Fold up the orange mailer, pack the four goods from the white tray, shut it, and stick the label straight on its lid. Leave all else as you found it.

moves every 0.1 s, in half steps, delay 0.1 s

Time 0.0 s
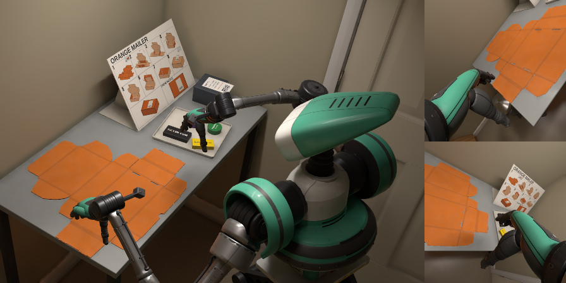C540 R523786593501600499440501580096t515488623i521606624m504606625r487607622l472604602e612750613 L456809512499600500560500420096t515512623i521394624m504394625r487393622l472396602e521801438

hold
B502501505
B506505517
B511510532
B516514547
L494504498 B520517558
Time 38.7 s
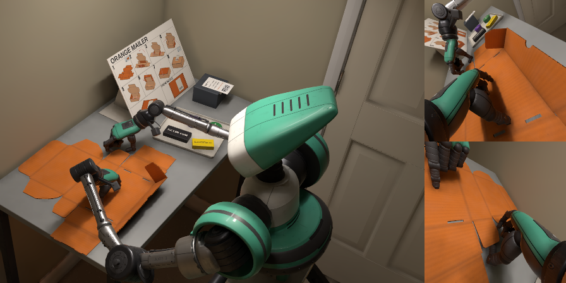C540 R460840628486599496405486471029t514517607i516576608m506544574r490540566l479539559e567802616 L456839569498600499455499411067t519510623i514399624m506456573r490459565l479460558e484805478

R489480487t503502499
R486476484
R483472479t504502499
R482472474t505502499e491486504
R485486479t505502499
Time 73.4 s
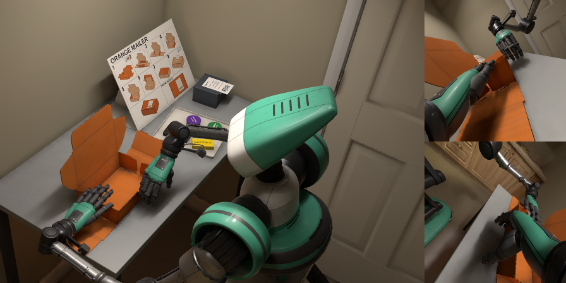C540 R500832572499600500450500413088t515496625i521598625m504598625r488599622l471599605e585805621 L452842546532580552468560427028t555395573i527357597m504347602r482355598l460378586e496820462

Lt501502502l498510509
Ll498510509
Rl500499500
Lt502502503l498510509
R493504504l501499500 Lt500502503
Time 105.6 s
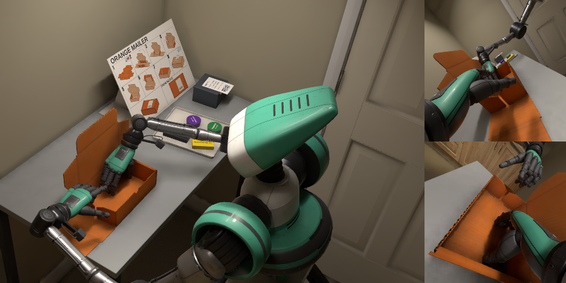C540 R467839586498600500449499414083t515497624i521596625m504595625r488597622l473595607e558800611 L449822539524585547461553424045t553479623i516386620m506453590r489452594l469450592e491815456

Lt476521497l506504482
Rm498508501 Lt491508498r500501494l502500494
L491504495496494501500t496495500i500505502m500500499l501499496
Rt499507502m497508501 L480508484491484502500t498487501i500510502l500499497
R499534502 L472510474487476503500t499487501i500511501
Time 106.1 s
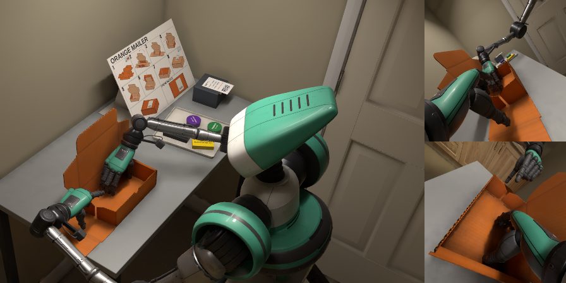C540 R467839586498600500449499414083t515497624i521596625m504596625r488597622l473595607e558800611 L448823538522586546464551422068t515509624i515397624m506456575r490460567l479461561e492815454

L469510471483472502500t500491501i500512499
Rt499507501 L469508471483470502500t500496500i500511492
Rt500503500i500499500m499502500 L470510473482470503500i500513485
Rt500506501i500496501m500499500 L470510473482472503500t500500497i501511484
Rt500511501i500494501m500497500 L470512473485472502500t500496494i500503492
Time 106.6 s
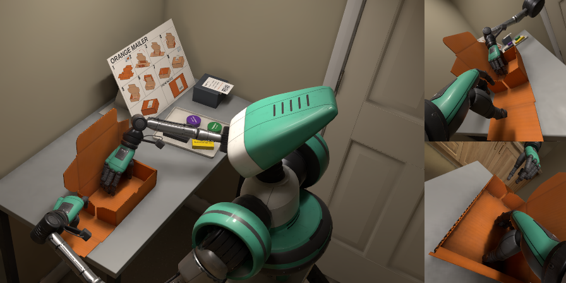C540 R467839586499600500450499414083t515497625i521595625m504595625r488597622l473595607e558800611 L440825529508593536485537408044t515496625i515419614m506456574r490460566l479461560e494813444

Rt500511501 L470514475485470502500t500490487i500503496
Rt500510501i500496501m500499501 L472518480485470502500t500489484
Rt500509501i500497500 L475522485485470500500t500492489i500500499
Rt500508501 L477528487486470498500t500497501i501506498m500500499r500500499l500500499
Rt500507501i500498500m499500501 L478534490486470498500t499503502i500501500m501500500r501500500
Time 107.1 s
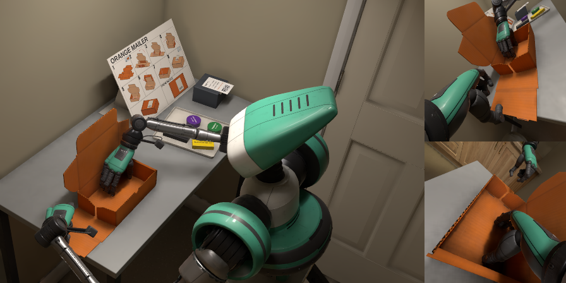C540 R466839586499600500449499414083t516496625i521594626m505594625r488597622l473595607e557800611 L433829522498597524511524404029t516484609i516423608m506456574r490460566l479461560e496812438

Rt500506501 L481536495488470499500t499501500i500502499m501500500
Rt499505501i500500501 L482534497490474497500t500493496i500505499m500500498r500500498l501500499
Rt500504501m499501501 L486536498490478497500t501498495i500499500m499500500r499500500l500500501
L487534501494484498500t500499499i500501500l501500500
Rt500505501i500499500 L491530502498492499500t500502498i499496501r500500501l500500501
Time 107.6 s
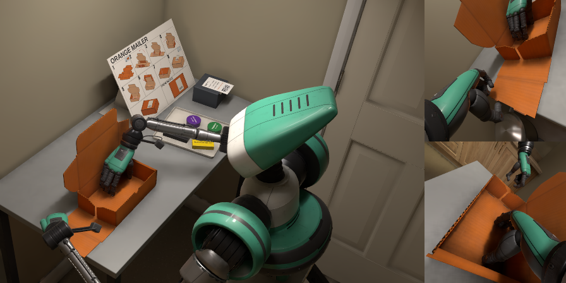C540 R466839586499600500449499414083t516496625i521594626m505594625r488597622l473595607e557800611 L429838520495599514535515407025t516481608i517427607m506456573r490460565l479461559e498814436

Rt500510501i500497500m500499501 L496528501498498499500m500500501
Rt500513501i500495500 L498528501
L497522503i500499500
Rt500511501i500496500 L497512503
Rt500509501i500498500
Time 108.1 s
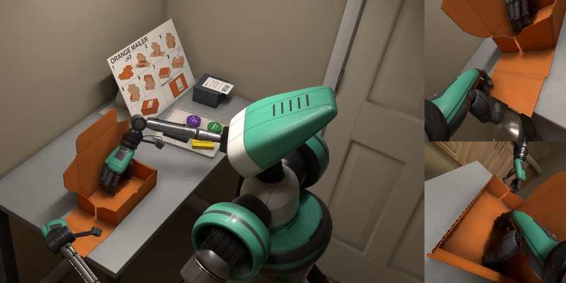C540 R466839586499600500449499414083t516496624i521594626m505594625r488597622l473595607e558800611 L429843520495599513536514408027t516483607i516424607m506456574r490460566l479461560e499815437

Rt499507501i500499500m499500500
Rt499505501
Rt499504501i499500500m499501501
Ri500501500 Li500499501
Rt500503500
Rt500502500
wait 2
Ri500502500 L502506507
L505506512
L506508514
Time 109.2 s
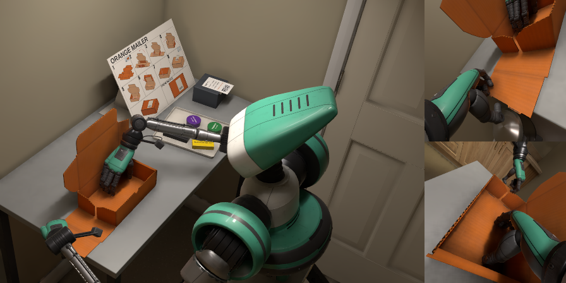C540 R466839586499600500449499414083t515496624i521593626m504594625r488597622l473595607e557800611 L430843520495599513536514408028t516483607i516424607m506456574r490460566l479461560e500815437

L505508514
L503506511t501500500
L502502509
Lt503499500
hold
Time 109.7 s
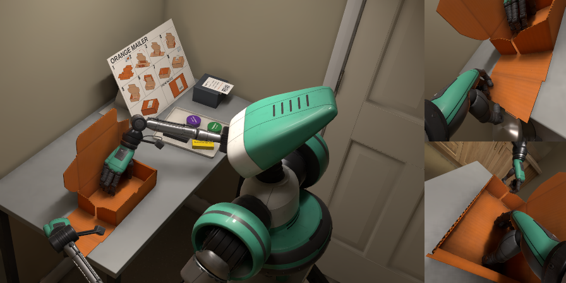C540 R466839586499600500450499414083t515495624i521593626m504594625r488597622l473595607e558800611 L431843522495599513536514408028t514483607i516424608m506456574r490460566l479461560e500815437

L500500508t504499500
L500498508t505499499
L500496508
L500496508t506498499
L501492511
L501488513
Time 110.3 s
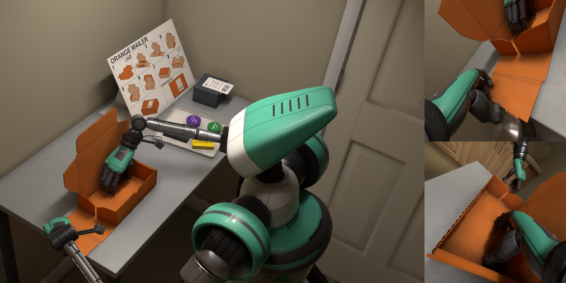C540 R466839586499600500450499414083t516495624i521593626m504594625r488597622l473595607e558800611 L431842522495599513536514408028t514483607i516423608m506456574r490460566l479461560e499815437

L503486513
L504484516t506498499
L505482518
L507480521
L508478525t507499499
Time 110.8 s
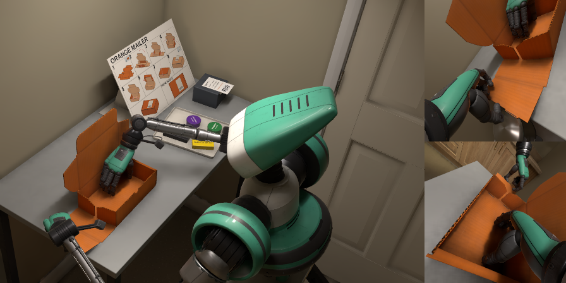C540 R466839586499600499450499414083t515495624i521593626m504594625r488597622l473595607e558800611 L431837523495599513536514408028t515482606i516423608m506456574r490460566l479461560e498814438

L511476528
L515476535
L517478538t507499499
L513492528t507499499
hold
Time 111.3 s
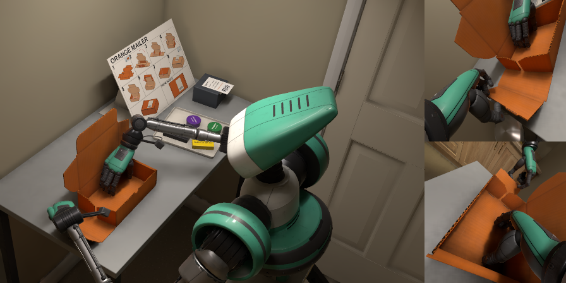C540 R466839586499600500449499414083t515496624i521593626m504594625r488597622l473595607e558800611 L435830529495599513536514408027t520481606i516423608m506456574r490460566l479461560e495813441

hold
L496502505t501500500
L496500505t500501500
L491486495t499501500
L484476481t498501500
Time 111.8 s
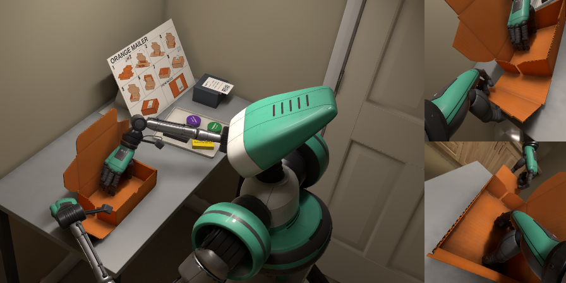C540 R466839586499600500449499414083t515496624i521594626m504594625r488597622l473595607e558800611 L435829529495599513536514408027t520482606i516423608m506456574r490460566l479461560e495813440

L475508462
L470554452t498500500
L474582460t498500500
L483582479t498500500
L498552506
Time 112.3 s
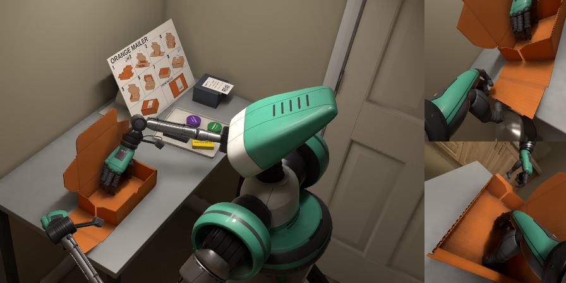C540 R466839586499600500449499414083t515496624i521594626m504594625r488597622l473595607e558800611 L429838519495599513536514408028t517482606i516423608m506456574r490460566l479461560e499814436

L510516525500500500500i500501499
L511484528503502503500
L508466523510504503500
L511460522513510504500
L513462520517518505500
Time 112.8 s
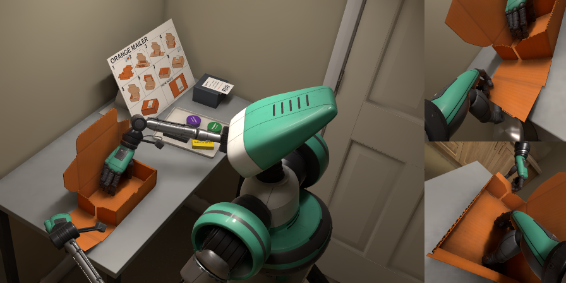C540 R466839586499600500449499414083t515496624i521594626m504594625r488597622l473595607e558800611 L432837524493598518534519408027t516483606i516424607m506456574r490460566l479461560e500815437

L514462518519524505500
L514464516522526504500
L516464517522528504500
L517462519520530503500
L521454531518528501500
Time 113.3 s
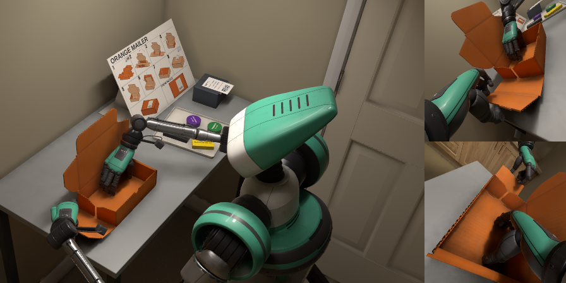C540 R466839586499600500450499414083t516496624i521594626m504594625r488597622l473595607e558800611 L437826529495592538510538408027t516483606i516424607m506456574r490460566l479461560e499816439

L524448540515528498500
L528452549513528499500t501500500
L530458556511528499500
L533466561509526496500
L534472565507524498500
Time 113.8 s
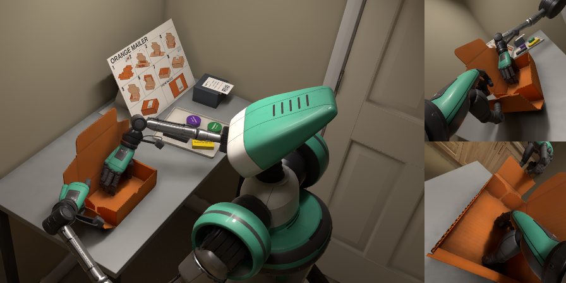C540 R466839586499600500450499414083t516496624i521594626m505594625r488597622l473595607e558800611 L446812542507587549486550414028t516483607i516424607m506456574r490460566l479461560e493815450

L535482568505522497500
L537490570502520499500
L536502572502518499500
L533512567502516499500t500499500
L519510543500508500500
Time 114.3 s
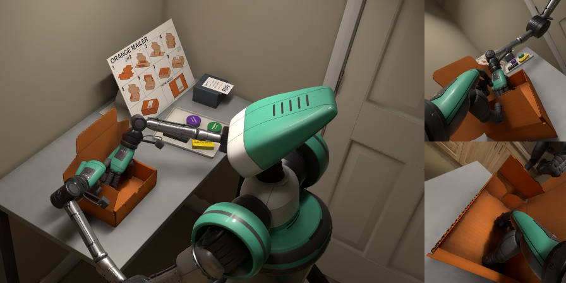C540 R466839586499600500450499414083t516496624i521594626m504594625r488597622l473595607e557800611 L457809560518585550471553420028t517483607i516424607m506456574r490460566l479461560e490814464

L501504511
L482488476498502501500
L470474452495506503500
L462466442493506502500
L462466442491506502500t500501500
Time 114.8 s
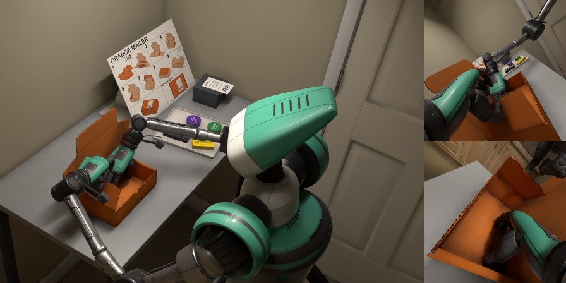C540 R466839586499600500449499414083t516496624i521594626m505594625r488597622l473595607e558800611 L455805556519586547466550421027t516482606i516424607m506456574r490460566l479461560e487810462

L462464442491506502500
L465468447493506502500
L476482466496504501500
hold
hold
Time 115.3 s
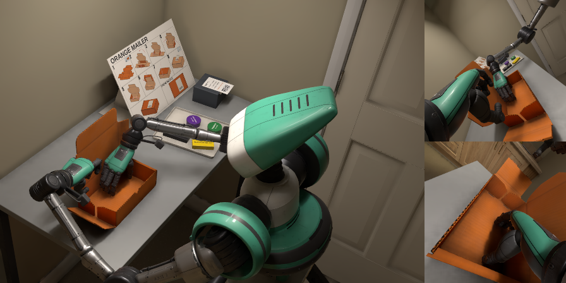C540 R466839586499600500449499414083t515496624i521594626m504594625r488597622l473595607e558800611 L448797543519589541462546420028t517483606i516424607m506456574r490460566l479461560e483804459

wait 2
Li500499501
Lt500501504i500496506m500500504r500500501
Lt502508512i500487514m499497520r500502512l501502505
Lt499519517i502478516m498475542r498488541l501500525
Lt497526512i504476510m498452544r495461553l497476545
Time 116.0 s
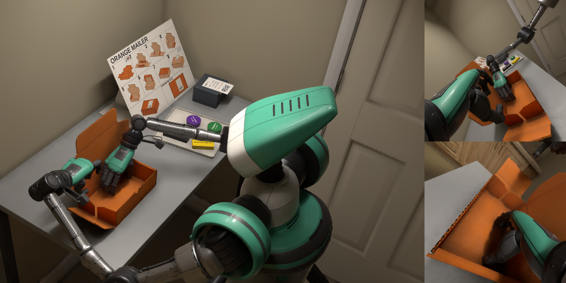C540 R466839586499600500449499414083t515496624i521594626m504594625r488597622l473595607e558800611 L448797543519589541462545419045t518491619i516410622m505453597r490462582l480464568e483804459

Lt499520505i505485503m499443529r497435541l492442539
Lt499511499i503497500m500460509r500451517l492438517
Lt500504499i502499500m500480501l497461499
Lr501488498l500486495
Ll501495498
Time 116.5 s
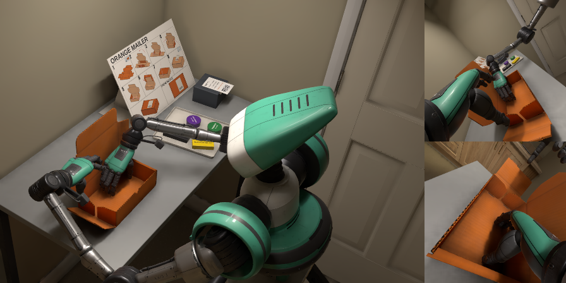C540 R466839586499600500449499414083t515496624i521594626m504594625r488597622l473595607e558800611 L448797543519589541462545419096t515512623i521396625m504394626r488400623l472399604e483804459

Ll500496498
L494504498t500493502i500503501m500502500r500501499l499503502
L488510484498498499500t500487501i500509501m500508499r500508500l500509504
L480516467498496499500t500485501i500511501m500511500r500511500l500509504
L478518459498496499500t500489500i500512500m500511500r500512500l500508503
